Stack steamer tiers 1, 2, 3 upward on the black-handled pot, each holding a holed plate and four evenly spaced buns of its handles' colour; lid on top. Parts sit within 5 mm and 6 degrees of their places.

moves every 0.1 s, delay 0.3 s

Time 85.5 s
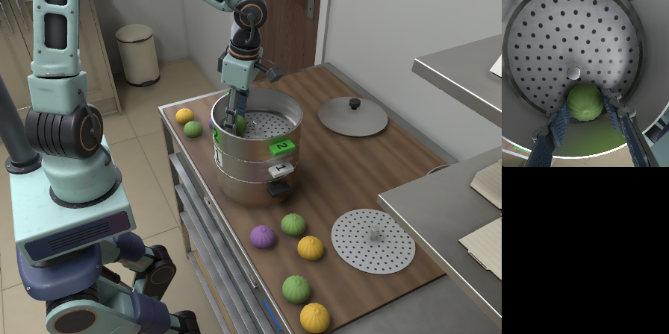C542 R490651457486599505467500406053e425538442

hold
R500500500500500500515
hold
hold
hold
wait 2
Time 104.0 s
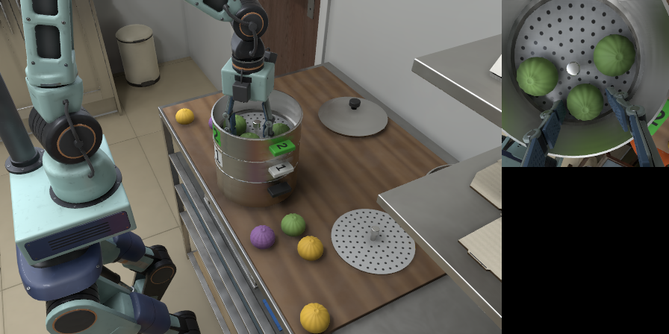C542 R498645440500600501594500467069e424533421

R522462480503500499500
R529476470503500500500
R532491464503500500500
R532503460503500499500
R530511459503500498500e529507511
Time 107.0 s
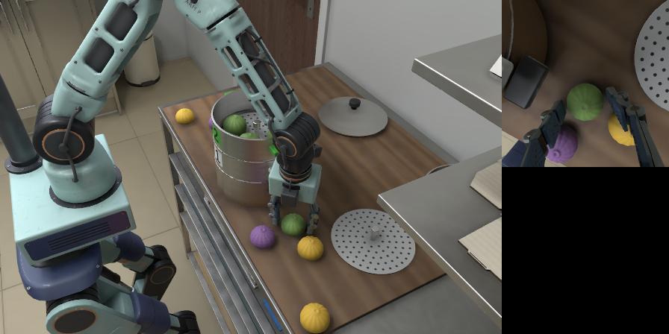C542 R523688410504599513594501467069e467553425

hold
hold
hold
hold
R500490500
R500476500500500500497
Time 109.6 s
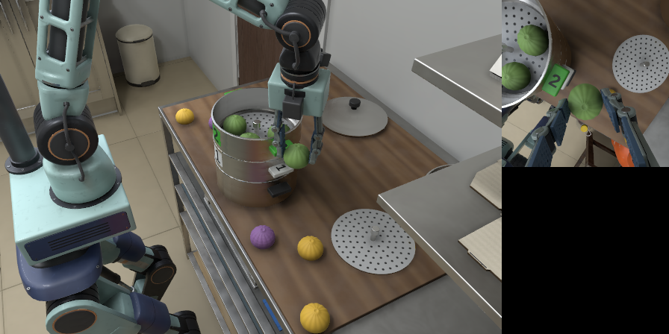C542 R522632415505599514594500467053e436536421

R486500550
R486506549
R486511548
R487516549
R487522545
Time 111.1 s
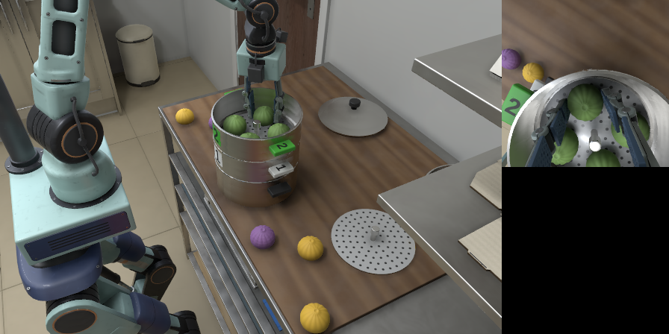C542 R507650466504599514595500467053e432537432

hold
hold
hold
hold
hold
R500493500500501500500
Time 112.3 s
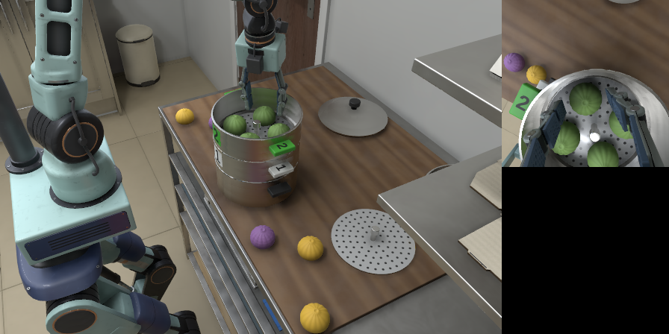C542 R508639466507598516593499463068e427534426

R549496483506508496500
R551504483507509495500
R550508484507509495500
R550512484506508496466
R549514486506508496500
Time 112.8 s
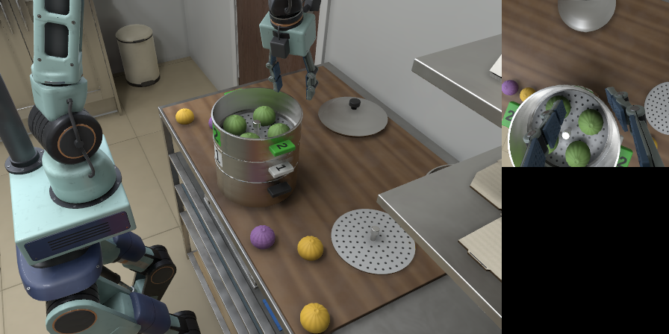C542 R529629457516595526586499450068e436537429

R549517486506509495500
R548517486506508495500
R548518487506507495500e536522501
R549520487505506496500
R548521488503505497500
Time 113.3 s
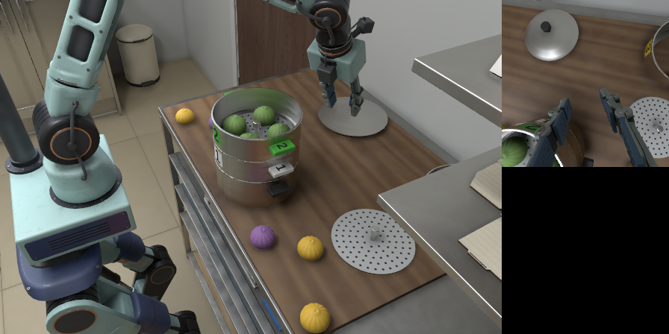C542 R556636449527590533577500436035e456546431

R547521488
R547522488
R547524489
R545526490
R543529490
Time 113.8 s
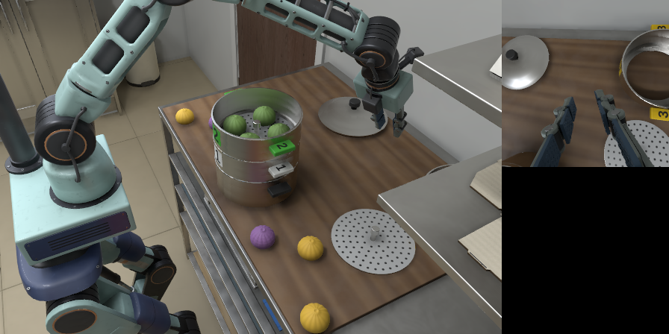C542 R582646442534587536572501431034e478564429

R535530492
R522530496
R510521499
R503509501
R501501500
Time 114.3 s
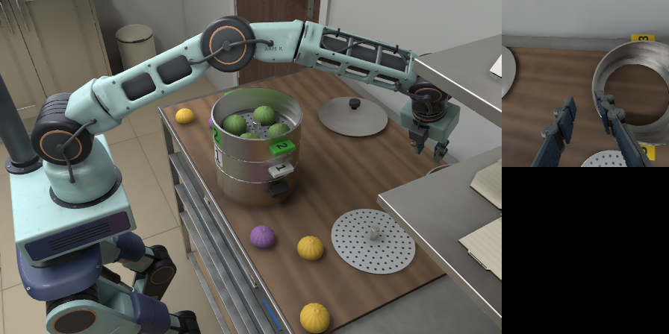C542 R604661436534587536572501431034e495590421

hold
hold
R500509501
R501519502
R502531502
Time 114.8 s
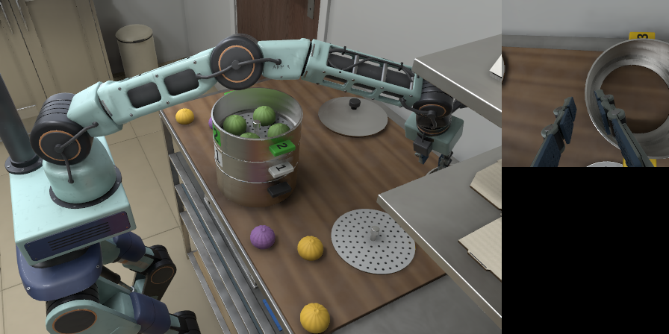C542 R606665436535587536572500430034e495591421

R502535502
R501529502
R501520501
R501510500
hold
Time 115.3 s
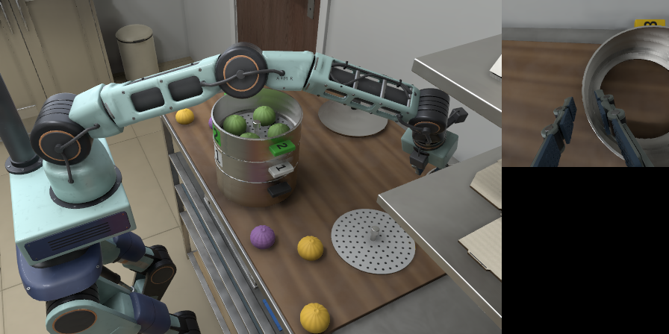C542 R606678437534587536572500430034e497598421

hold
R499499500500500500466
hold
hold
hold
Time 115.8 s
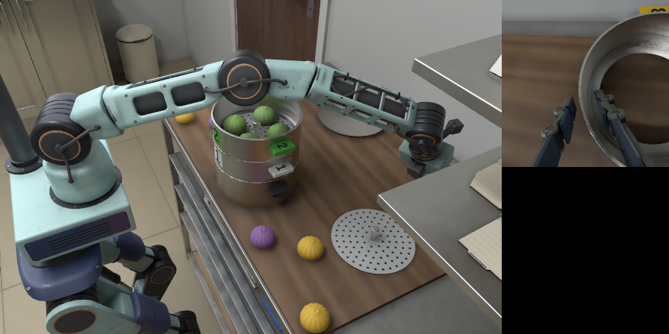C542 R606682437535587536572500430034e498599421

hold
hold
R501498500
R501486500500504500500e496490507
R501471499500508499500e492477512
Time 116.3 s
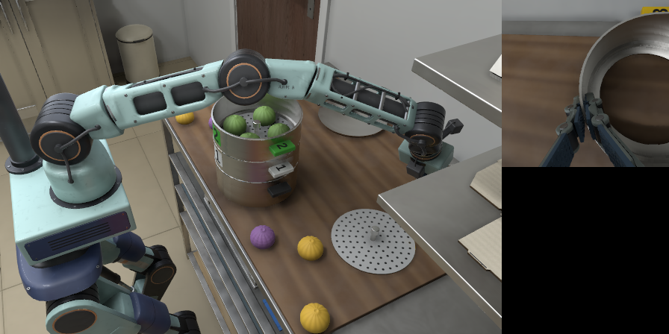C542 R606682437534587536572501430004e498599421

R500456500499511499500
R500449500499514499500
R498445501499516499500
R494448502499516500500
R485453506499517500500
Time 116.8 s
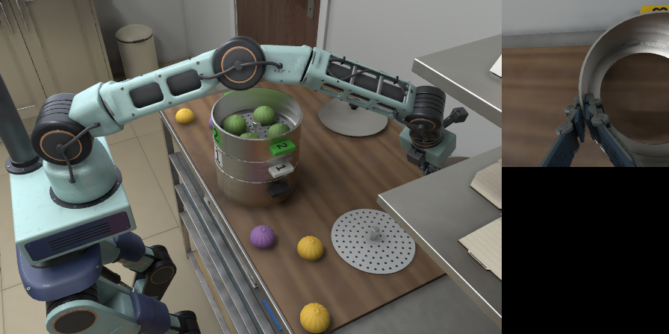C542 R606669437539587532561501421004e493588426

R475459510499518500500
R467463513499518499500e459460535
R464468514499517500500e458467535
R462473515499518501500
R461475516499518501500
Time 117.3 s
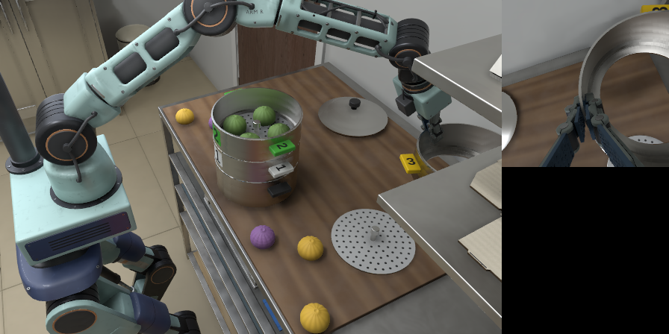C542 R598643440547586517532501405003e477567440

R460478517499518500500
R461479516499517500500
R459480517499517501500
R458481517499518501500
R458482517499518501500
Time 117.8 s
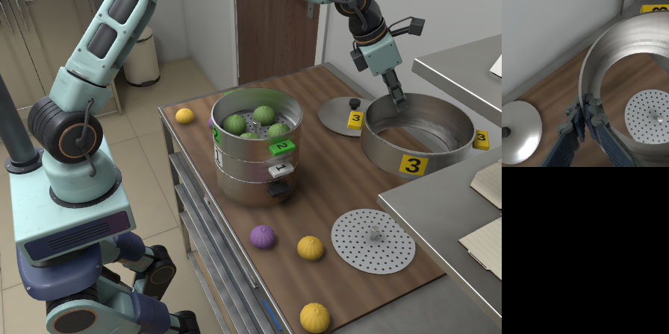C542 R578629448550586500498502400003e453554456

R457483518498518501500e463503526
R456484518498517501500e464507526
R454486519498517501500
R452487519499517501500
R451491519499517501500
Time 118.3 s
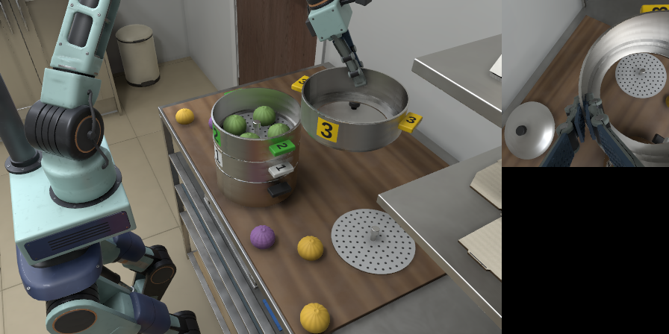C542 R555619458547587484464502407003e432553468

R451499520498516501500
R455506519498515501500
R466514514498512501500
R479519508499507501500
R490515503499503502500
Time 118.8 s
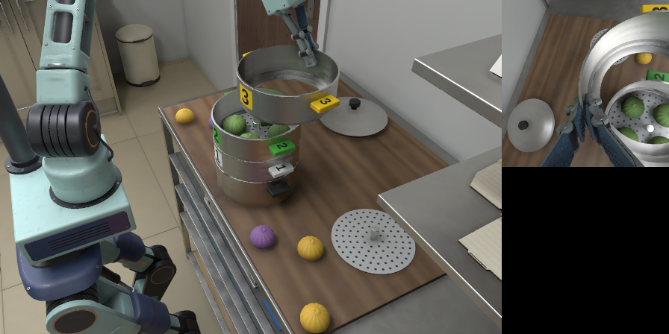C542 R529615468539587470437502423003e413558477

R497504501e500506506
R499500500499500501500e501504504
hold
R500499500
R500500500499500501500
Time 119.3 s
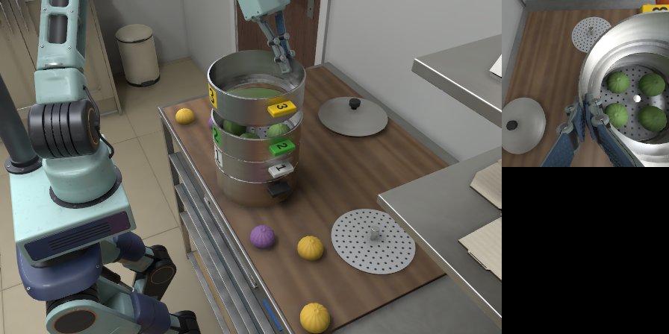C542 R521621471535587466429501429003e410561481

R500508500
R500515500
R500516500
R500514501
R499511500
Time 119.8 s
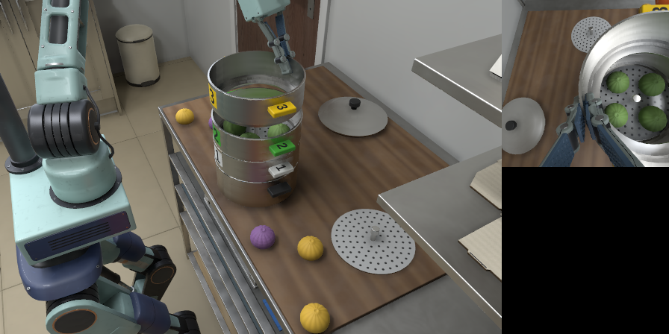C542 R521625471535587465429501429003e410562482

R499508500
R499504500
R500502500
hold
hold
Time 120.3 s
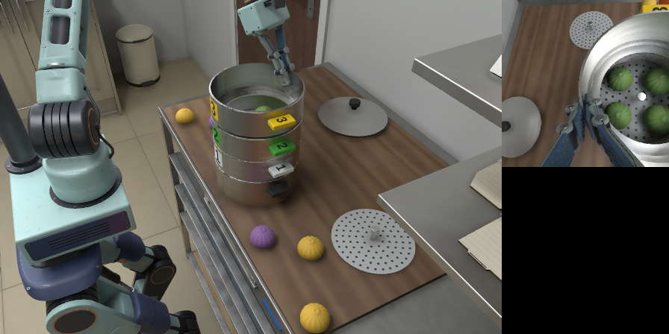C542 R521630471535587465429501429003e410564483

R500501500500500500520
hold
hold
hold
hold
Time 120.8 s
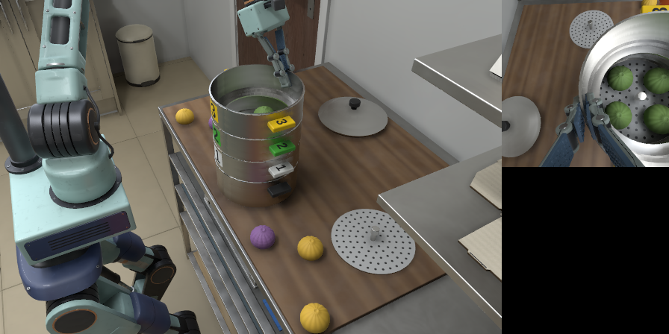C542 R521630471535587466429501429014e410564483

hold
R500492500
R500479500
R503468497
R510461490
R518466480
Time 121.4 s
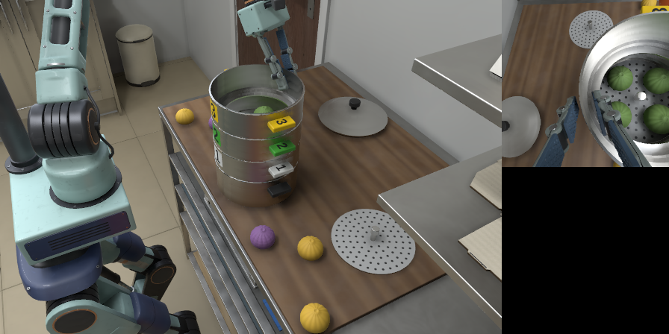C542 R521628471535587465429500429026e410563482

R525481469e521492491
R529497462e524495492
R529509459e524496492
R526517460e523498493
R525522461e523500494
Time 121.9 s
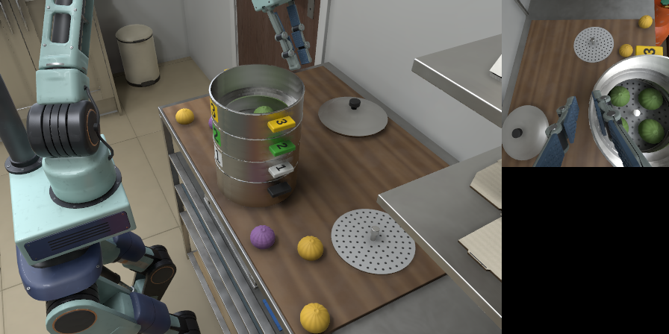C542 R530613461535587466429501429026e420557476

R524526463501499500516e526500492
R523529463503498503500e531498487
R522530465505497505500
R522532466506496507500
R521534467508496509500
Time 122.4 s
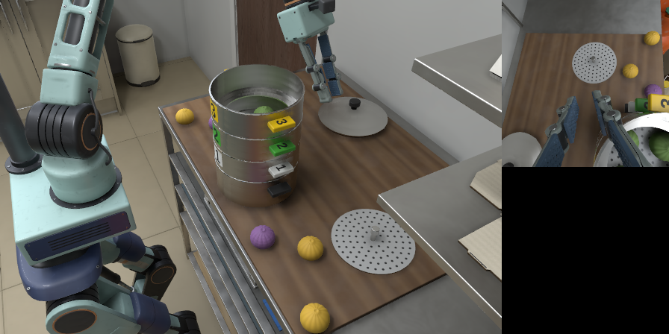C542 R544624439534588467430500429033e435557471

R520534468509496510500
R519535469509495510500
R519536471509495510500
R519538471509495510500e549526469
R518540472508496509500
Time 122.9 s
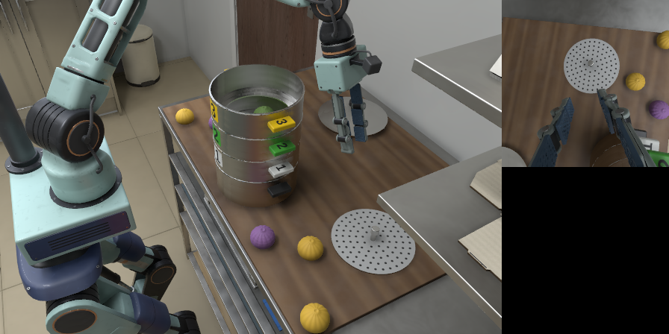C542 R555642421520596481435499424042e460560456

R517542474507496508500
R516543476507496508500
R513540481505498505500
R508534488
R503521496
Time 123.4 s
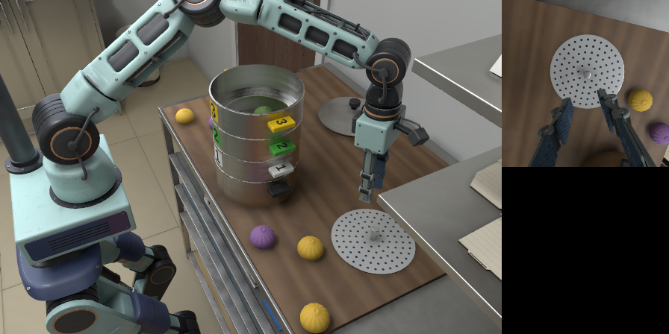C542 R565664406503600497442499419042e485577438

R501508499500500499500
hold
R500500500500500500500
R500500500
hold
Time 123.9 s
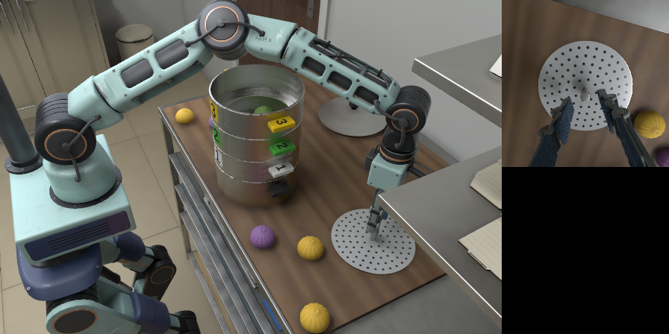C542 R568676402500600500443500418042e490583434

R500505500
R500514500
R500521500
R500522500
R500516501
R500507500
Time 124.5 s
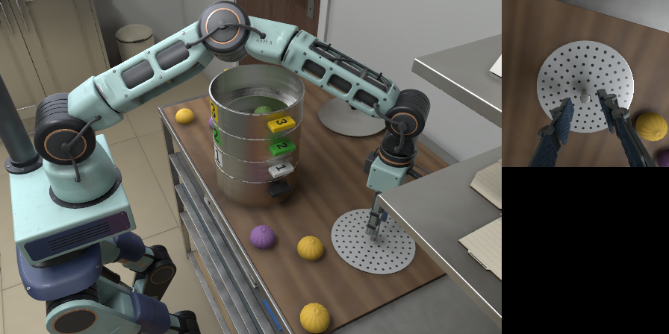C542 R568680402500600500443500418042e491585434

hold
hold
R500500500500500500460
R500500501500500500460e500502503
R500500500500500500461e500502503
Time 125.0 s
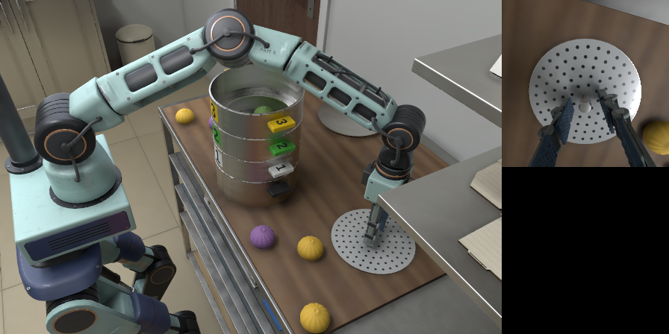C542 R568686402500600500442500418042e492587434

R500500500
hold
hold
R500492500
R500478500
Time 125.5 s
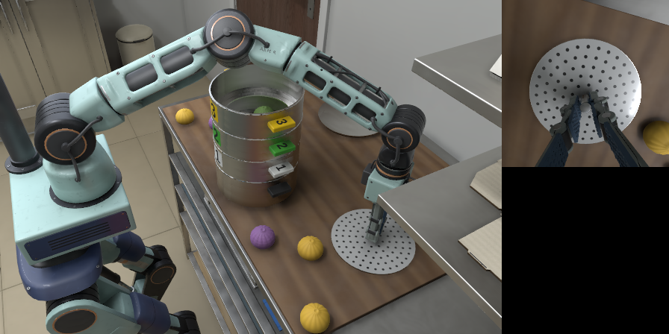C542 R568686402500600500443500418017e492588435

R500462500
R500451500
R500446501
R499445501e491483497
R496445502e490483498
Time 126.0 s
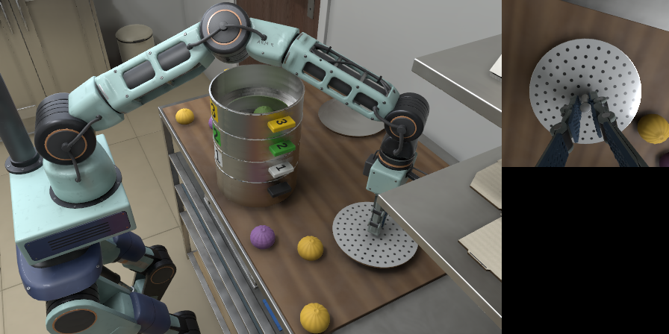C542 R568674402500600500443500418016e489581434

R492447506e488481500
R488448510
R484450514
R480452516
R477455518
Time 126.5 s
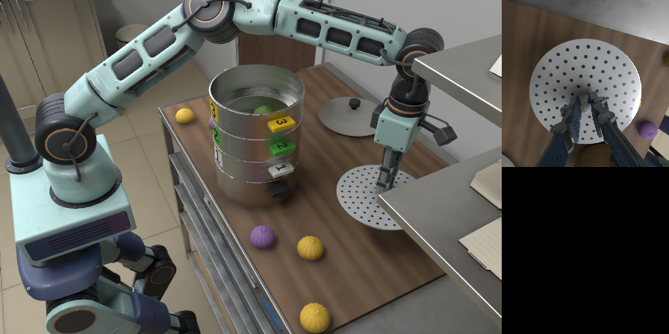C542 R566645404500600500442501418016e482570434

R474458520
R472460522
R468464525
R466467528e465478513
R464471529e463480512
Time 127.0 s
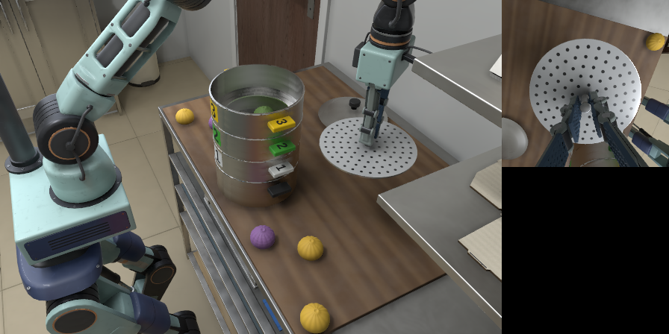C542 R554620413500600500443501418016e468556438

R462475530
R460480532
R458486533
R457492534
R457498533
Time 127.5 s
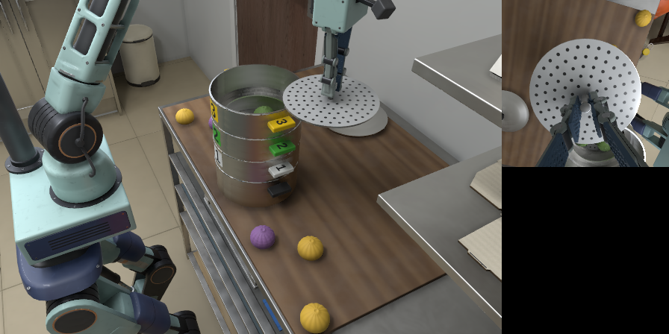C542 R534604429500600500443501418016e446544443

R459507533
R461517531
R468529525e477492477
R478540516e489497488
R488547510e496500500
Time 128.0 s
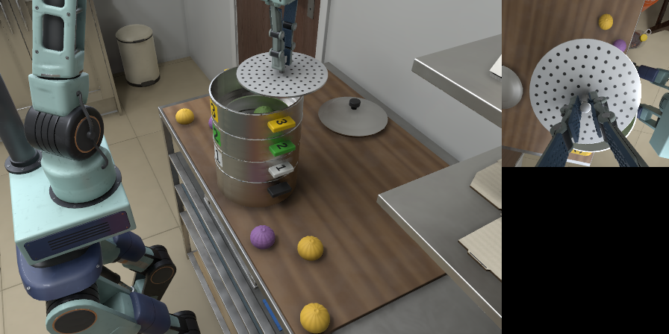C542 R511604447500600500443500418016e423535433

R496547504e502502511
R499542500e504503515
R500530499e503503512
R500517500
hold
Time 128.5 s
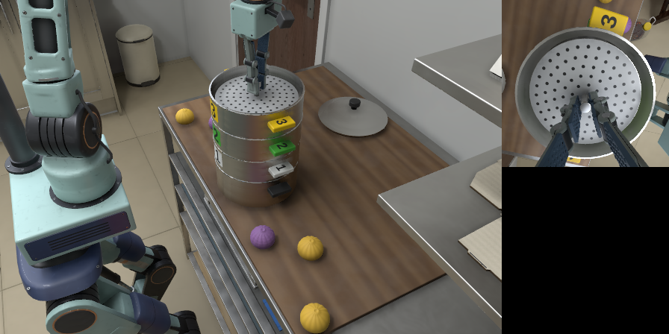C542 R503627453499600500443500418016e421535434

hold
R500501500500500500520
hold
R500500500
hold
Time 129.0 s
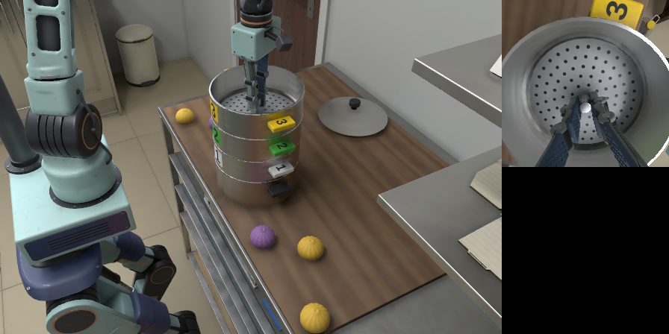C542 R503633453499600500443500418017e422535436

R500497500
R500486501
R498472503
R491462510
R484460520
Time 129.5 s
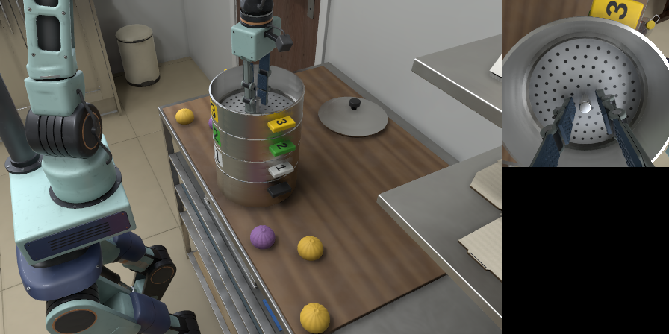C542 R503632453499600500443500418037e421535435

R478468530500498501500
R473480537500497502500
R469493541501496502500
R468504542502495502500
R468513541502495503500
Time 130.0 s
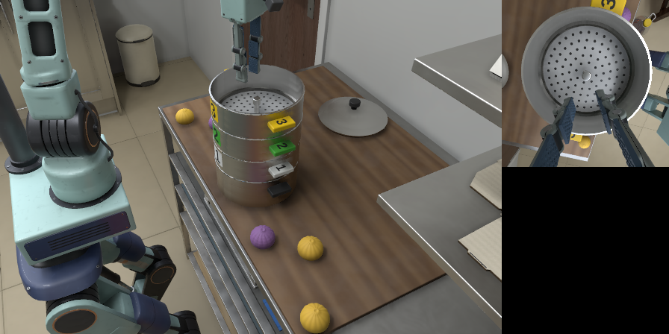C542 R495614464499600501445500417037e418533424

R468520541501495503534
R470525537501494503500e493503522
R471528535502494503500e492504525
R473530533502495503500
R474533533502495503500
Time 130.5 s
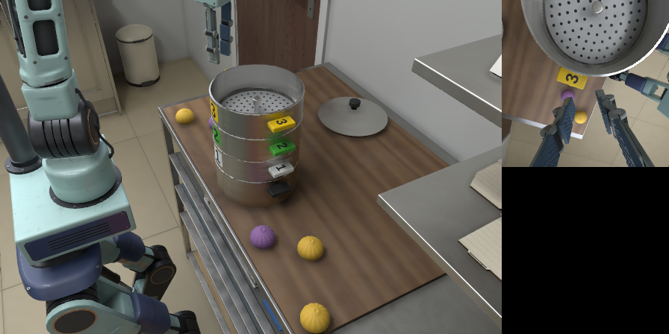C542 R478619486495600502452499412043e415534431

R474536531502494503500
R476538529502495503500
R477540527502495502500
R478540525502496502500
R479541524502497501500
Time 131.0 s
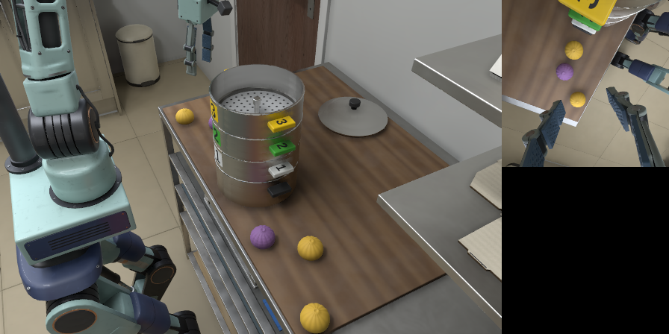C542 R463637503489599503462499408071e411538446

R480544523e493516530
R482546520e493518531
R485546516e496519529
R491539510501500500500e500516522
R495530505e501512516
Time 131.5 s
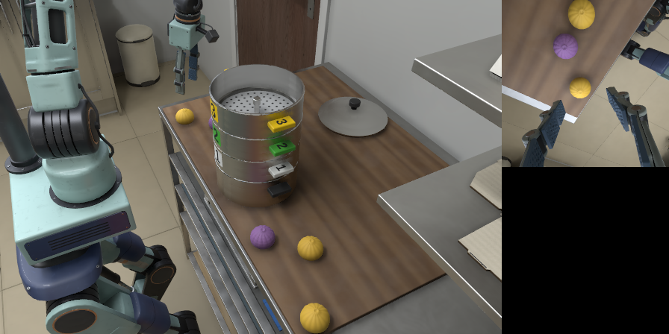C542 R452661517487599504467499406071e408546463

R497516502
hold
hold
hold
hold
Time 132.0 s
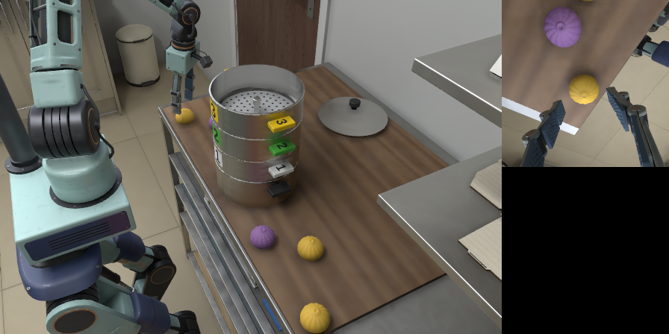C542 R448677520487599504467499406071e408552470

hold
R500506500
R501513500
R500521501
R500524500
R500521500
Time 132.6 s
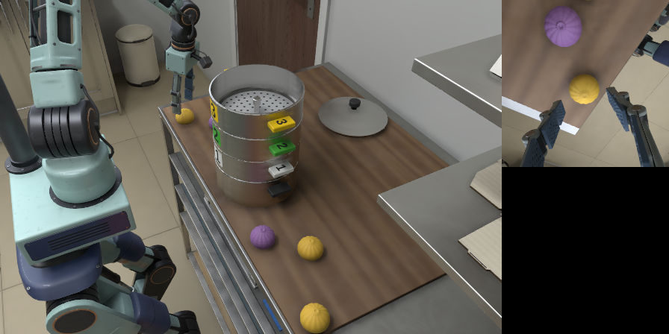C542 R448678520487599504467500406071e409553472

R501515500
R500508500
hold
hold
R500499500500500500483
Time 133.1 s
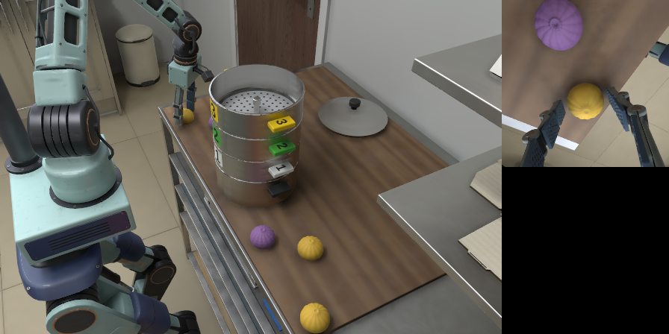C542 R448688521487599504467500406071e411557477

hold
R500500500
hold
R500498500
R500486500500500500497
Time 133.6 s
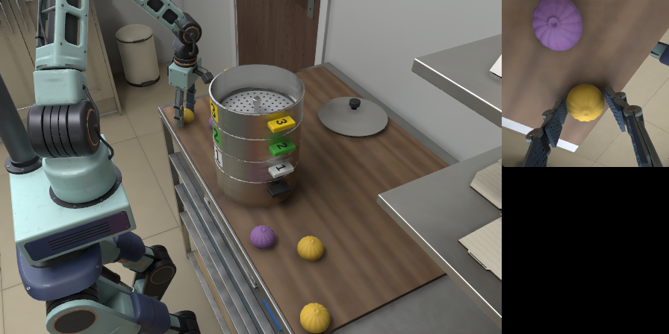C542 R448688521487599504467500406055e411557477

R500472500
R499459500500500500490
R500453500e491482477
R500458500500500500505
R500469500
